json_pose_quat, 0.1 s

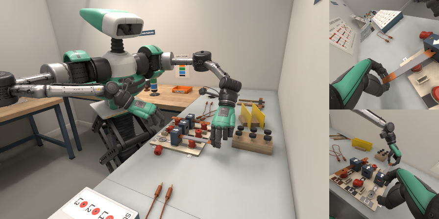R 388 -45 904, -4 37 -93, 87 47 15, 37, tips 15 21 124, 23 73 126, 6 73 125, -10 40 66, -21 39 60. L 613 69 856, 1 0 -100, -34 94 0, 16, tips 15 -32 124, 23 -62 125, 6 -62 125, -10 -42 56, -22 -41 51. Base. Camera 921 -438 1216, -71 60 -36, 66 75 -6
{"right": {"position": [0.388, -0.045, 0.904], "rotation": [0.110, -0.492, -0.850, -0.153], "gripper": 0.037, "thumb": [0.015, 0.021, 0.124], "index": [0.023, 0.073, 0.126], "middle": [0.006, 0.073, 0.125], "ring": [-0.010, 0.040, 0.066], "little": [-0.021, 0.039, 0.060]}, "left": {"position": [0.613, 0.069, 0.856], "rotation": [0.003, -0.171, 0.985, 0.001], "gripper": 0.016, "thumb": [0.015, -0.032, 0.124], "index": [0.023, -0.062, 0.125], "middle": [0.006, -0.062, 0.125], "ring": [-0.010, -0.042, 0.056], "little": [-0.022, -0.041, 0.051]}, "base": [0.000, 0.000, 0.000]}

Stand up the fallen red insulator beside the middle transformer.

{"right": {"position": [0.374, 0.013, 0.886], "rotation": [0.134, -0.472, -0.851, -0.189]}, "left": {"gripper": 0.001, "thumb": [0.016, -0.041, 0.122], "index": [0.023, -0.058, 0.123], "middle": [0.006, -0.058, 0.123], "ring": [-0.011, -0.042, 0.057], "little": [-0.021, -0.041, 0.051]}}
